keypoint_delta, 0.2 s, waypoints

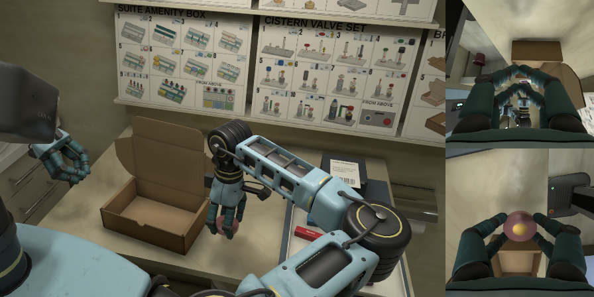R 23 600 614, 0 100 0, -37 0 -93, 38, tips 19 -26 130, 19 28 131, -19 28 131, -19 -27 131. L -333 556 725, 65 71 -27, 38 1 93, 0, tips 18 6 131, 19 -8 130, -19 -7 131, -19 7 130. Base. Camera 690, 1 55 84, 100 -2 0

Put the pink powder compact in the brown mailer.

R456488522495499486506499514t500511497i500481495m500481495r500518495 L500500500t500497499i500503498m500503499r500497498 B500500500
